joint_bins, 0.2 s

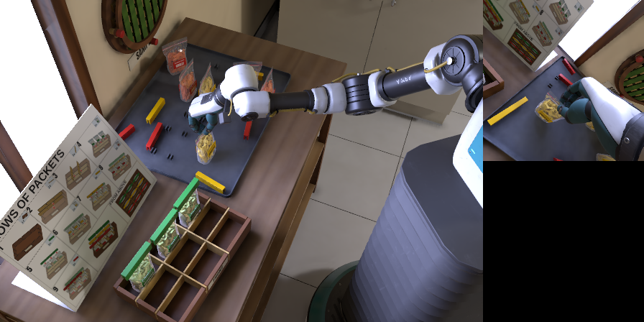R joints 15 34 86 17 -71 29, 498 -491 930, -3 2 -100, 86 -50 -3, 0, tips 17 45 122, 21 59 123, 3 55 121, -10 40 66, -21 39 59. Torso joints 441. Base. Camera 677 389 2044, -18 -55 -82, -95 30 0

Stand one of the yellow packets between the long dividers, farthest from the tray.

134 131 138 127 111 132 0 128 128 128 128 128 128 128 128 128 128 128 128 128 128 128 128 128 128 128
